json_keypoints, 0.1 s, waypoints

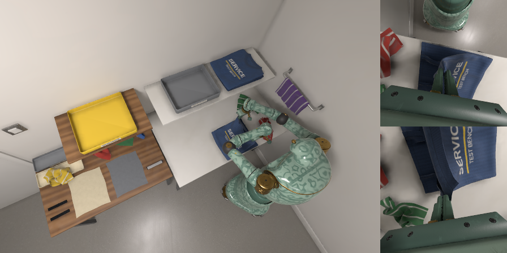R 581 -27 909, 0 5 -100, 7 100 5, 2. L 369 -8 907, 1 5 -100, 7 100 5, 6. Base. Camera 224 781 2344, 31 -26 -92, -50 -86 7
{"right": {"points": [580.8, -33.2, 1028.4, 580.5, -37.8, 908.0, 582.0, -16.0, 909.1]}, "left": {"points": [368.1, -13.8, 1027.3, 370.0, 4.8, 908.1, 368.2, -21.3, 906.8]}, "base": [0.0, 0.0, 0.000]}

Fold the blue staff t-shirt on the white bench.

{"right": {"points": [580.3, -46.0, 1015.4, 579.8, -45.9, 894.9, 581.1, -24.2, 896.9]}, "left": {"points": [366.9, -29.4, 1013.5, 368.4, -5.4, 895.1, 366.7, -32.8, 892.7]}}
